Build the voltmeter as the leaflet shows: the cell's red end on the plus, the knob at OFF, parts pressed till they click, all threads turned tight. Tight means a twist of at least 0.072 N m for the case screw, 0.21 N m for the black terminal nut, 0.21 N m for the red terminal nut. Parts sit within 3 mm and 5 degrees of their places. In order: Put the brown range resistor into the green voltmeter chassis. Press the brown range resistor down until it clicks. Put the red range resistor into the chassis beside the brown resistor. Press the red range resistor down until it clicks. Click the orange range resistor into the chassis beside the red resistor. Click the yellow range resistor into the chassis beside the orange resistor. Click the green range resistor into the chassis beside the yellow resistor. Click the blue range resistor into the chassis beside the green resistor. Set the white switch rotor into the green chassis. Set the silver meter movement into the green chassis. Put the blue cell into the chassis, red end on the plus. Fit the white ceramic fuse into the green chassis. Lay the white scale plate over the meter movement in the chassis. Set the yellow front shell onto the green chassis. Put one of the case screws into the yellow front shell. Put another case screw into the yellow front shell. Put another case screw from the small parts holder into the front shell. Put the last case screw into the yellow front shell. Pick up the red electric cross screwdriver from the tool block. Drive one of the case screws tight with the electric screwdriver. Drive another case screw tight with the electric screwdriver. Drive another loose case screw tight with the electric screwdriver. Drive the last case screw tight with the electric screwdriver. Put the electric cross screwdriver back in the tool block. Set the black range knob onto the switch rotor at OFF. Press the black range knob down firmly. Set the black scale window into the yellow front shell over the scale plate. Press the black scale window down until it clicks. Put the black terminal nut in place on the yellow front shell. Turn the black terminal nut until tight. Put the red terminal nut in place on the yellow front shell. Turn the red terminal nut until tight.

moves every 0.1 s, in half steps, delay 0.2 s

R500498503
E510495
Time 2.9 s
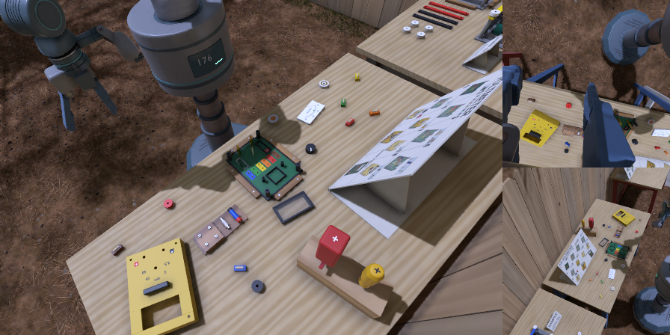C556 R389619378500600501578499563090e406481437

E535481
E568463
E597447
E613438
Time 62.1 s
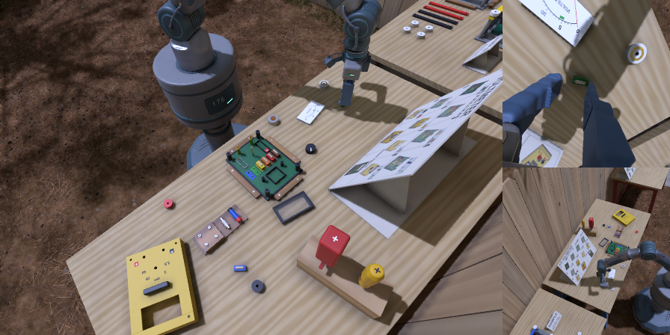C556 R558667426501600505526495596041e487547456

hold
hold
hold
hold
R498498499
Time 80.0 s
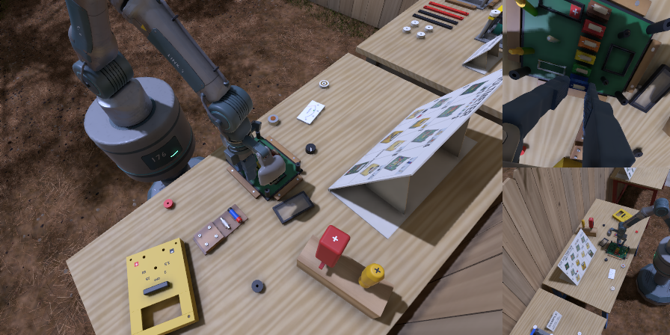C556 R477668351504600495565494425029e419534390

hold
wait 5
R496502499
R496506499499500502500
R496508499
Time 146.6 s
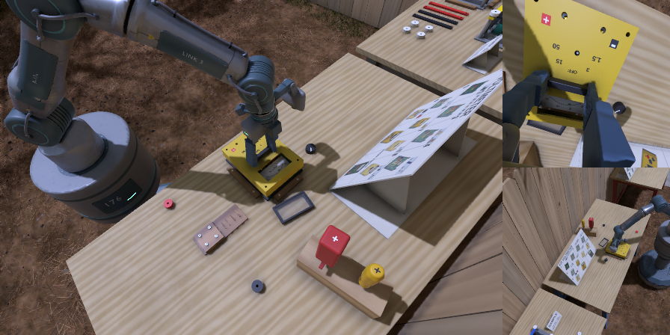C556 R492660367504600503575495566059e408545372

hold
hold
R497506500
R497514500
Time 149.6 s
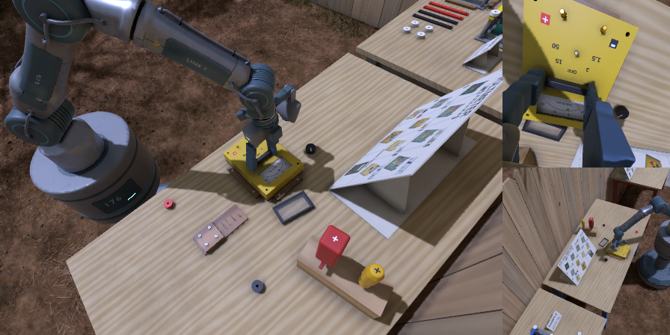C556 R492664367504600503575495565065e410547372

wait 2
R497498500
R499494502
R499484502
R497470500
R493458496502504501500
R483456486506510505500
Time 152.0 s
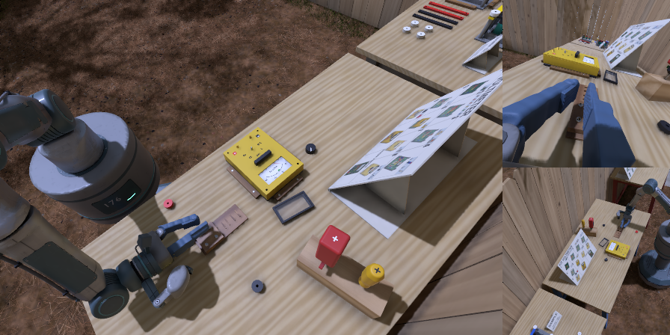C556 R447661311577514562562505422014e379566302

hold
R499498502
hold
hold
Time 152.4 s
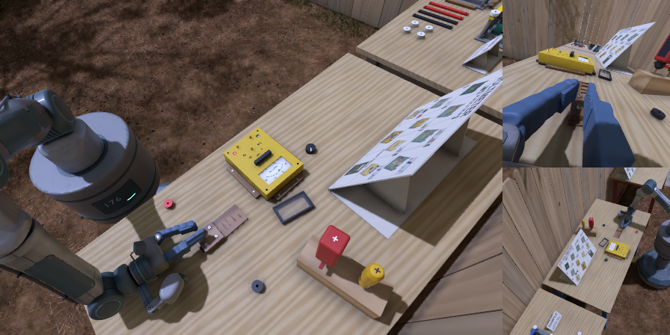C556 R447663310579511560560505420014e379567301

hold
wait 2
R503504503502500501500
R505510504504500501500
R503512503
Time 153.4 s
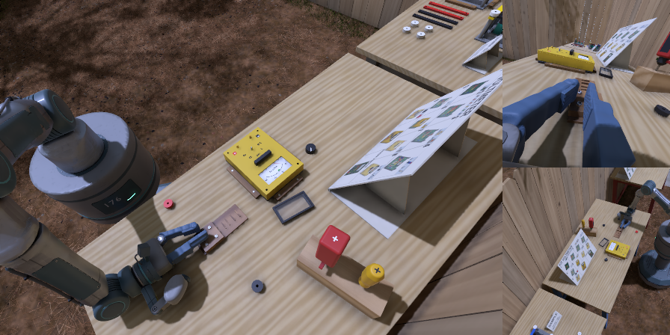C556 R448666310579510560560506420014e380570300

R500508502500500502500
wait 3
R500504502
R500500502
R498498502
R496498499
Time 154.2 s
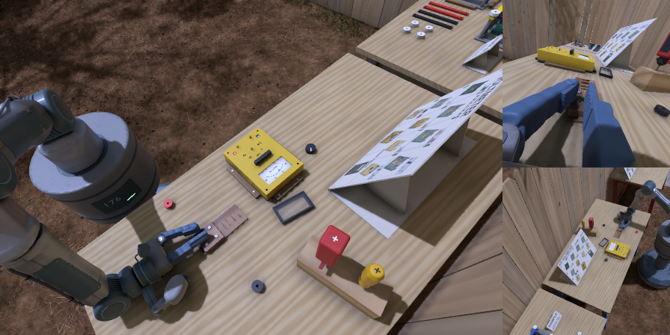C556 R448666310579511560560506420014e380570300

R496502499
R498504500
R498504502
hold
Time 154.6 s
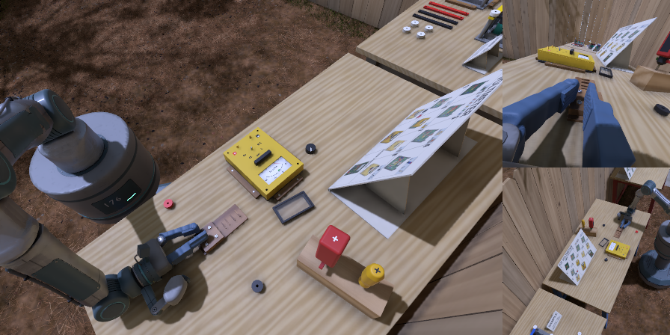C556 R447666310579510560560506420014e380570300

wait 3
R498502502
R498498502
hold
R496498499
R496502499
R498504500
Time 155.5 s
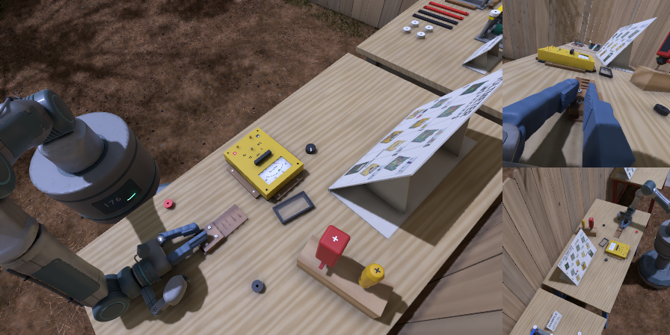C556 R447666310579511560560506420014e380570300

hold
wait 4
R500504502500500502492
hold
hold
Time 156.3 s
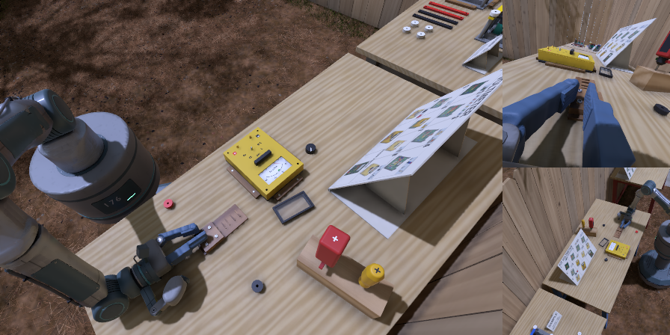C556 R447666310579510561560506420014e380570300

hold
hold
hold
hold
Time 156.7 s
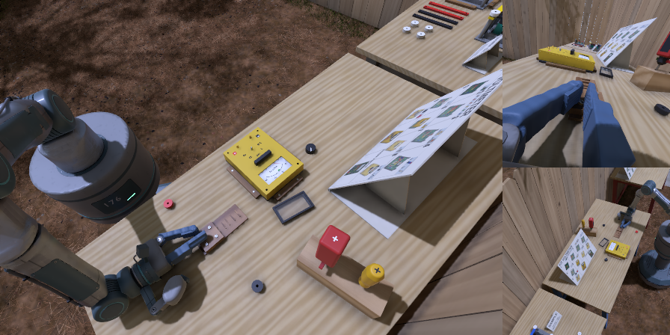C556 R447666310579511561560507420007e380570300

hold
R500502502
hold
R498500504
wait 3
R500498502
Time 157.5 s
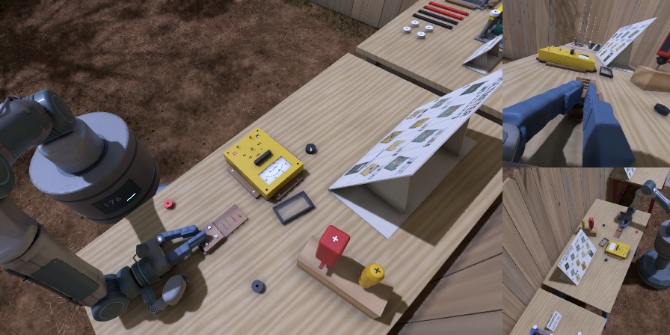C556 R447666310579511560560507420007e379570300

hold
R500496502
R500494502
R500492502
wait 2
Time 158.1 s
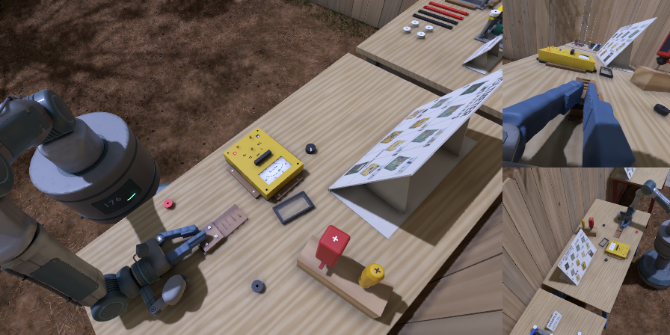C556 R447665310579511560560507420007e379569300

R500496502
hold
hold
hold
hold
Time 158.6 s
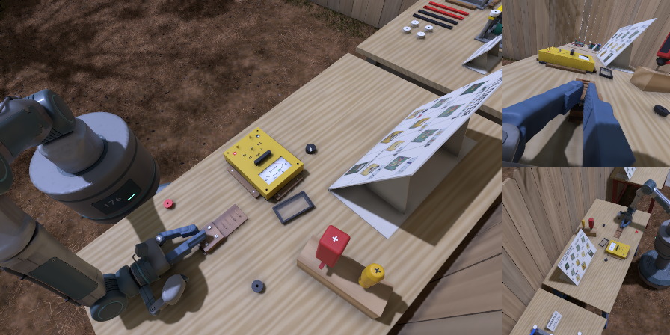C556 R447665310579511560560507420007e379568300

hold
R499498504
hold
hold
R500498502
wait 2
R500494502
R500492502
R500490502
hold
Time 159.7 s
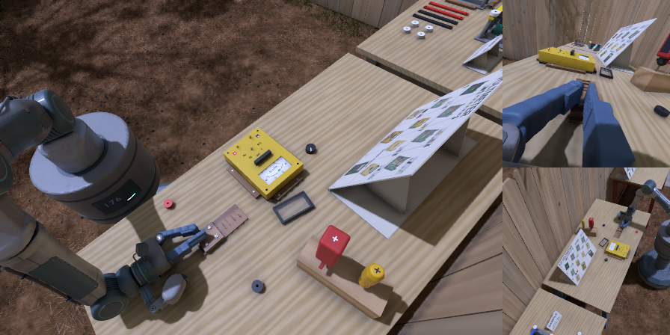C556 R447664310579511560560507420007e379568301

R500494502
R498496502
R496496499
R494498497
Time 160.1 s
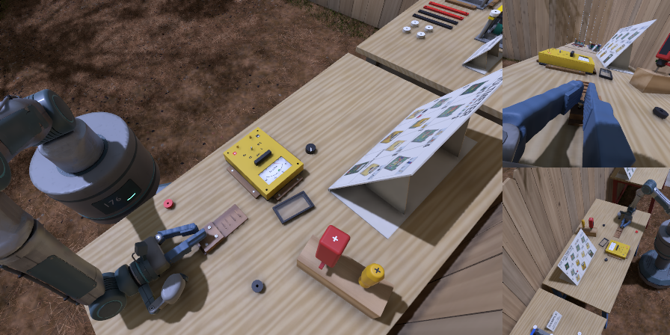C556 R447663310579511561560507420007e379567301

R494500497
R496500499
R498502502
R498502502
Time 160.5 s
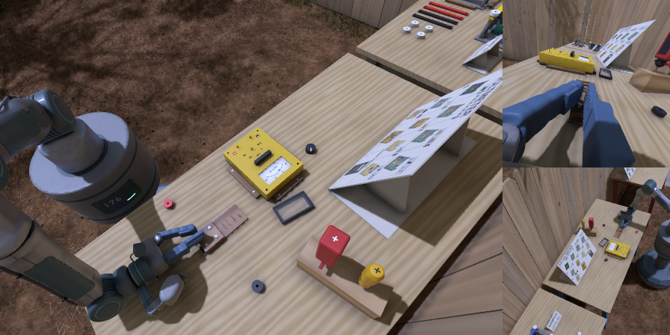C556 R446663310579511560560507420007e378567301

R498504502
hold
hold
R500504502500500500504
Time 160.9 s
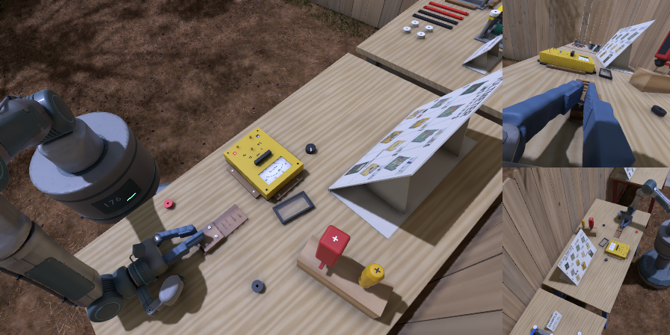C556 R446664310579511560560507420007e378568300

hold
R500504502500500502497
R498502502498500502495
hold
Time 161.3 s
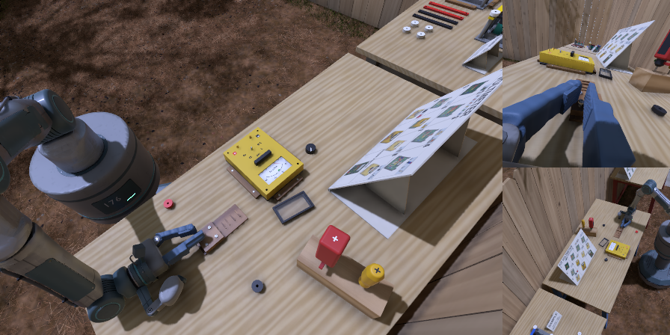C556 R446665309579511561560507420010e378569300

R500496502500500500500
hold
hold
hold
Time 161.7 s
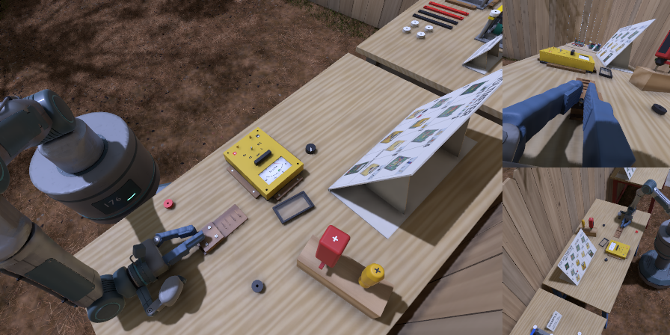C556 R446664309579511560560507420008e378568300

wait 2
R499476504
R502456512
R512456548498502500500
R524470584496504497500
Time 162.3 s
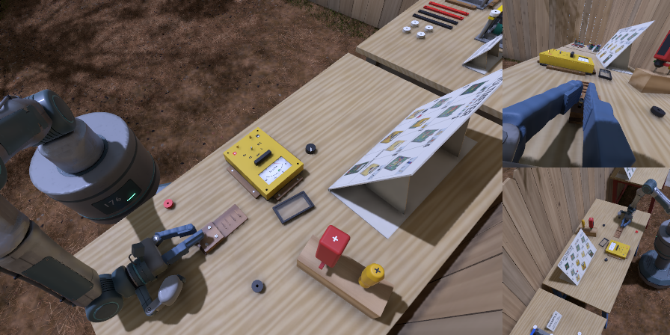C556 R446660310579511560560507420008e378564302

R530482607497506495500
R532488613497508497500
R531490613495508496500
R531490614495508496500
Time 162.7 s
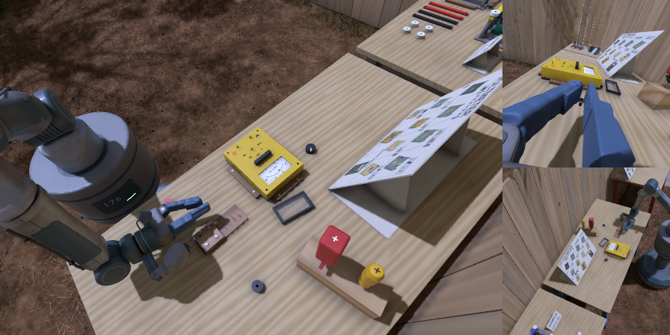C556 R452655331582511556556504417008e385556314

R530490615495508496500
R529490615496506495500
R529492611497506498500
R526496601497506497500
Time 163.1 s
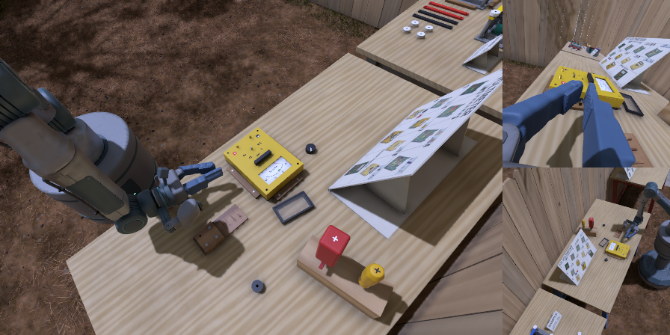C556 R459654356586511551551499414008e397552329

R518508571
R509520539
R501514516
hold
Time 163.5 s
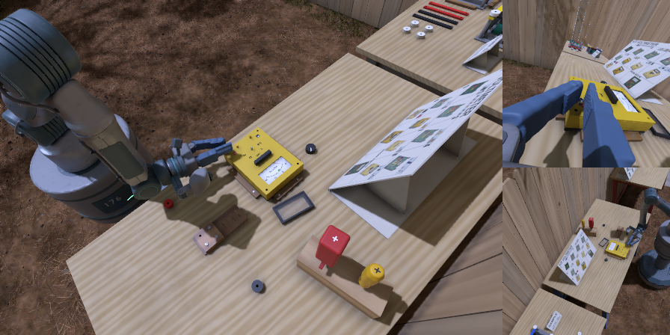C556 R464656372587511548548497413008e407554341

R497498500
hold
R497498500
hold
hold
R496496499
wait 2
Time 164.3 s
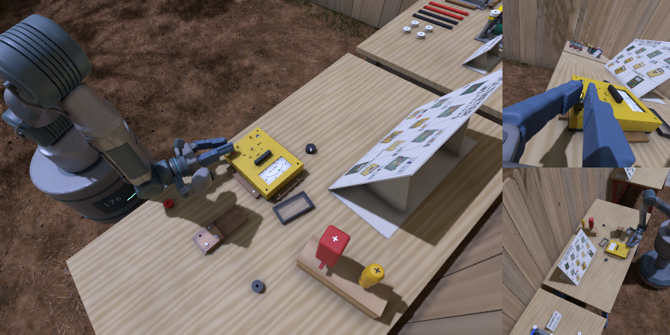C556 R464657373587511548549497413008e407555341

hold
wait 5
R497500497
R494502494
R496502496
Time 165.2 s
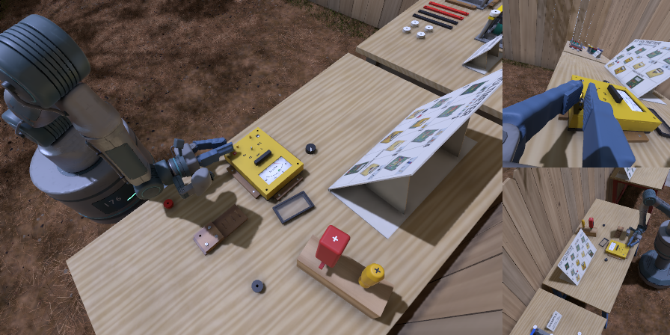C556 R464657372587511548549497413008e407555341

R497502497
R497502500
R497504500
R497504500
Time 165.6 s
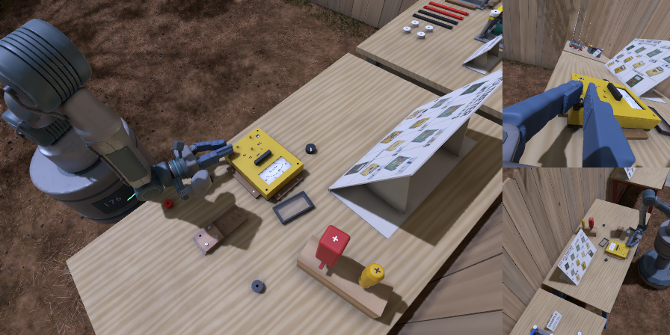C556 R463658372587511548549497413008e408556340

R497502500
R497500500
hold
hold
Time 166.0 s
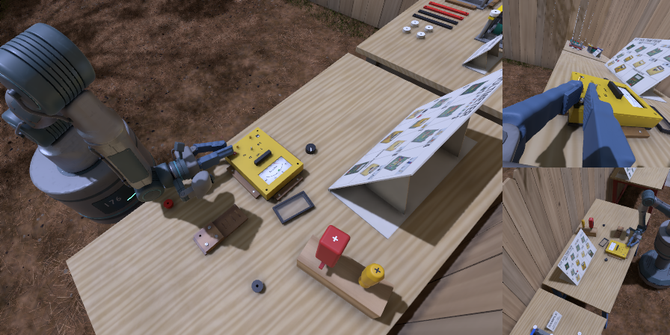C556 R463659372587511548549497413008e409557339

R499498501500502500505
hold
hold
hold
hold
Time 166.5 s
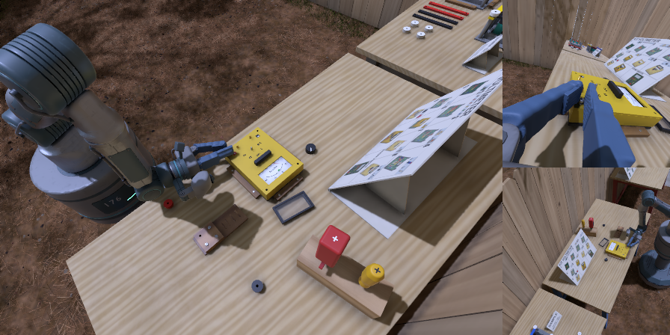C556 R463659372587511547548497412013e409557340

hold
R497496500
R499490499
R497470497
R496456487500498500500
R488468449500496500500
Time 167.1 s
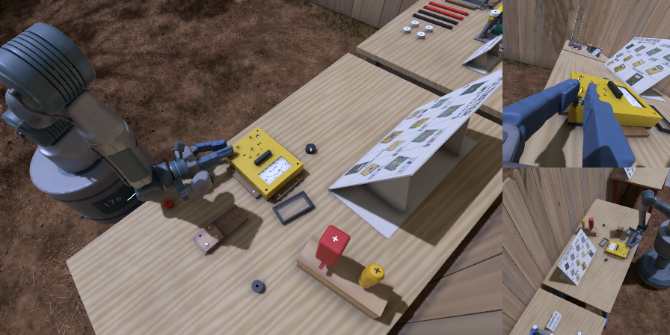C556 R464658371587511547548497412013e407555340

R483488407501496501500
R479504383504494501500
R478510381504492501500
R478514383503492502500
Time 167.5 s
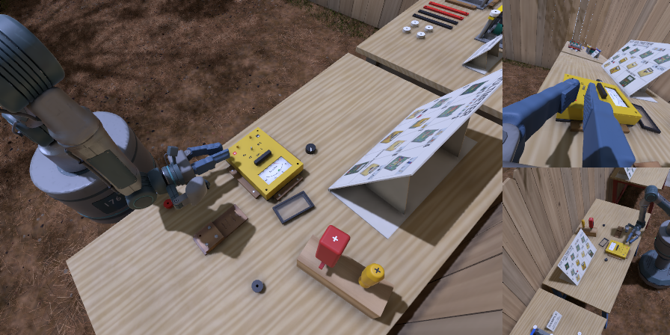C556 R461653357586511550550498414013e396552328

R479512383503494502500
R479514383503494502500
R478514382503494504500
R480514385503494503500
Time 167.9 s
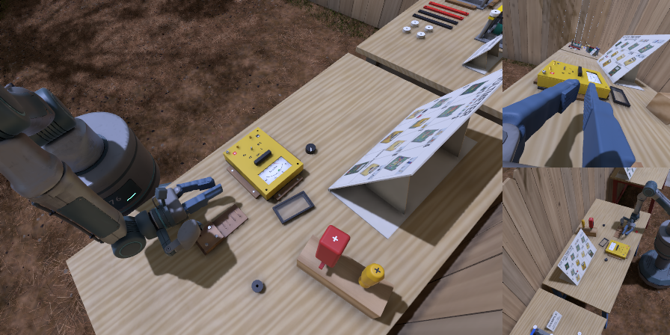C556 R457656331583510555556502417013e387559312

R482516397503494503500
R488524427
R493528461500500500500
R499518487
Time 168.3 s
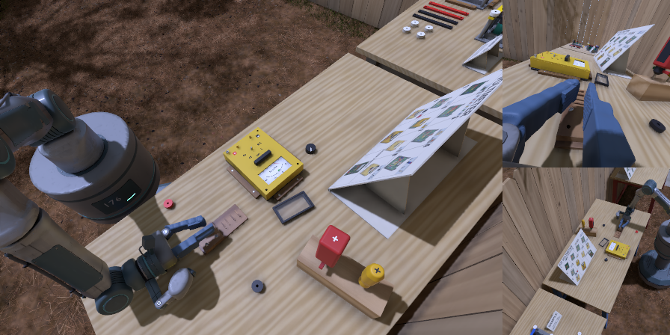C556 R452661307579511560560505420013e381568302

hold
hold
hold
hold
